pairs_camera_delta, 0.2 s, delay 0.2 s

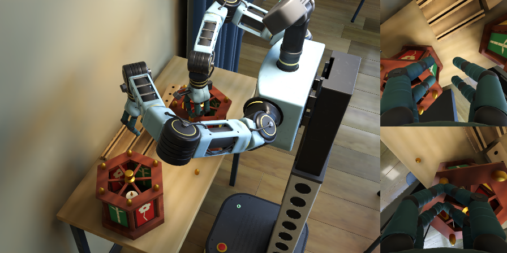R 21 -49 1522, -4 69 72, -51 -64 58, 0, tips 19 -4 129, 19 6 130, -19 5 131, -19 -7 131. L -163 -1 1423, -2 68 73, 78 -44 44, 28, tips 18 22 131, 19 -22 131, -19 -22 131, -19 22 131. Base. Camera 1285, 2 -68 -73

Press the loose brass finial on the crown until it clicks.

R: position x=+10 y=+16 z=-38 rotation rx=+0.0 ry=+2.4 rz=+2.1 grip=+16 thumb thumb_x=+0 thumb_y=-16 thumb_z=+1 index index_x=+0 index_y=+15 index_z=+1 middle middle_x=+0 middle_y=+18 middle_z=+0 ring ring_x=+0 ring_y=-15 ring_z=+0 | L: position x=-1 y=+0 z=+0 rotation rx=-0.1 ry=+0.0 rz=+0.0 grip=-1 thumb thumb_x=+0 thumb_y=+0 thumb_z=+0 index index_x=+0 index_y=+0 index_z=+0 middle middle_x=+0 middle_y=+0 middle_z=+0 ring ring_x=+0 ring_y=+0 ring_z=+0 | base forward=+0 left=+0 turn_left=+0.0
